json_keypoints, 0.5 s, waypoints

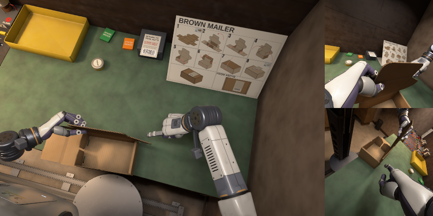R 405 -299 1019, 2 -16 -99, -14 98 -16, 0, tips 27 83 88, 27 143 97, 5 40 64, -10 38 58, -21 38 55. L 336 14 1080, 9 -84 -54, -99 -3 -12, 0, tips 16 -38 124, 22 -50 126, 4 -51 125, -12 -50 121, -27 -49 109. Base. Camera 208 -292 1871, 32 7 -94, 25 -97 1
{"right": {"points": [402.3, -279.9, 1137.9, 406.5, -308.7, 1021.1, 403.7, -289.2, 1017.8], "thumb": [26.6, 83.4, 87.7], "index": [26.7, 143.3, 96.8], "middle": [5.2, 40.1, 64.1], "ring": [-10.2, 37.5, 58.2], "little": [-21.2, 37.6, 54.6]}, "left": {"points": [324.6, 114.2, 1144.5, 325.9, 13.5, 1078.5, 345.8, 14.2, 1080.9], "thumb": [15.8, -38.5, 124.4], "index": [21.9, -50.4, 125.7], "middle": [4.3, -50.6, 124.6], "ring": [-12.3, -50.3, 121.3], "little": [-27.3, -49.4, 109.3]}, "base": [0.0, 0.0, 0.000]}

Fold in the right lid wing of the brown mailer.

{"right": {"points": [385.2, -284.4, 1137.3, 387.3, -311.5, 1020.0, 385.7, -291.8, 1017.1], "thumb": [26.9, 83.3, 87.7], "index": [26.8, 143.7, 96.4], "middle": [5.3, 39.6, 64.5], "ring": [-10.3, 36.9, 58.8], "little": [-20.2, 37.3, 55.1]}, "left": {"points": [347.9, 114.7, 1142.6, 341.4, 14.0, 1076.9, 361.3, 14.9, 1076.7], "thumb": [20.0, -72.4, 106.8], "index": [18.8, -32.2, 117.1], "middle": [4.4, -43.1, 121.1], "ring": [-11.7, -46.7, 119.5], "little": [-27.7, -48.5, 108.7]}, "base": [0.0, 0.1, 0.000]}
